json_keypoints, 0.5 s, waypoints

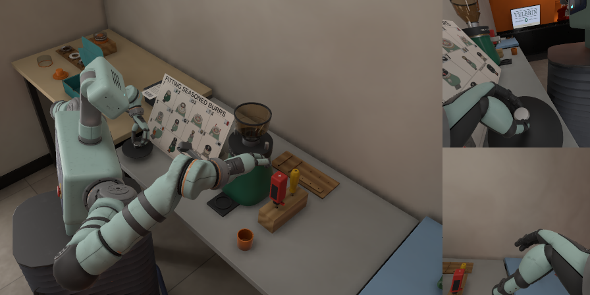R 396 -403 525, 43 45 -78, 90 -21 37, 75, tips 13 -5 105, 18 83 106, 3 84 106. L 246 333 62, -44 -36 -82, -64 77 0, 21, tips 13 -21 104, 19 -55 105, 3 -54 106. Base. Camera 84 -1029 1193, 28 70 -66, 93 -36 1
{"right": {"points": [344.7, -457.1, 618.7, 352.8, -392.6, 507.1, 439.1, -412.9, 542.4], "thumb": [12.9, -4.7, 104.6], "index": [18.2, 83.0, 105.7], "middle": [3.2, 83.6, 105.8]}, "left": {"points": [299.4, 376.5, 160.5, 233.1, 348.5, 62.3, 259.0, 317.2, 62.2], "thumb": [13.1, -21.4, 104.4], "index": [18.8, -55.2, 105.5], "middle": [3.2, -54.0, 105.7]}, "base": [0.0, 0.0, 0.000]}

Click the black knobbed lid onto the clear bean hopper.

{"right": {"points": [345.7, -457.4, 618.0, 353.7, -392.8, 506.4, 440.1, -413.1, 541.7], "thumb": [12.8, -4.7, 104.6], "middle": [3.2, 84.0, 105.7]}, "left": {"points": [365.2, 330.5, 247.4, 306.0, 293.1, 149.1, 323.6, 274.1, 149.1], "thumb": [15.0, -42.8, 97.6], "index": [16.8, -42.2, 101.5], "middle": [3.6, -45.9, 102.6]}}
